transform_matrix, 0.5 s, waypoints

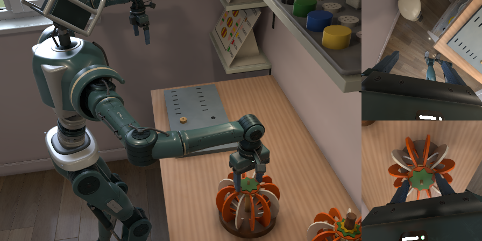R 337 -629 1012, 0 0 -100, -100 8 0, 67. L 453 344 1106, 0 0 -100, 0 -100 0, 110. Base. Camera -226 -1319 1902, 37 72 -59, 86 -50 -7
right matrix: -0.085 -0.996 -0.002 0.337 -0.996 0.085 0.000 -0.629 0.000 0.002 -1.000 1.012; gripper: 0.067
left matrix: 1.000 0.001 0.002 0.453 0.001 -1.000 0.001 0.344 0.002 -0.001 -1.000 1.106; gripper: 0.110
base: 0.000 0.000 0.000

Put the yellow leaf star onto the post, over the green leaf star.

right matrix: 0.009 -1.000 -0.001 0.346 -1.000 -0.009 0.000 -0.552 0.000 0.001 -1.000 1.036; gripper: 0.061
